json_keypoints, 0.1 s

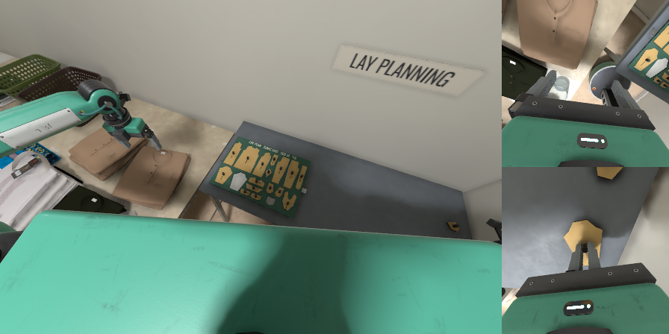R 219 -788 21, 1 0 -100, -4 -100 0, 10. L 485 437 250, 0 0 -100, 0 -100 0, 110. Base. Camera 121 4 746, 52 4 -86, 7 -100 0
{"right": {"points": [218.5, -787.3, 141.4, 219.8, -772.6, 21.3, 218.5, -803.1, 21.5]}, "left": {"points": [485.6, 436.7, 370.1, 485.5, 371.7, 250.0, 485.5, 501.7, 250.1]}, "base": [0.0, 0.0, 0.000]}

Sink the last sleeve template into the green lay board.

{"right": {"points": [219.3, -786.1, 162.1, 220.5, -776.4, 42.1, 219.6, -796.9, 42.1]}, "left": {"points": [485.7, 436.6, 370.1, 485.6, 371.6, 250.1, 485.5, 501.6, 250.0]}, "base": [0.0, 0.1, 0.000]}
